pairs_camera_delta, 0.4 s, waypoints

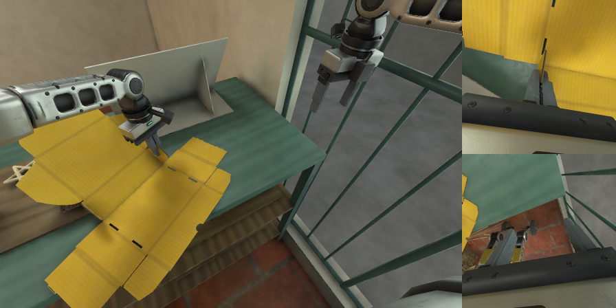R 241 -123 492, -5 67 74, 94 -23 27, 80. L -219 -11 601, 8 70 71, -52 64 -56, 2. Base. Head -12 49. Camera 1328, 0 -66 -75

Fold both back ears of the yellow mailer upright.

R: position x=-1 y=-1 z=+0 rotation rx=+0.0 ry=-0.1 rz=-0.2 | L: position x=+0 y=-5 z=+6 rotation rx=+5.8 ry=-5.5 rz=+7.1 grip=-2 | base forward=+0 left=+0 turn_left=+0.0 | head pan=+0.1 tilt=-0.2
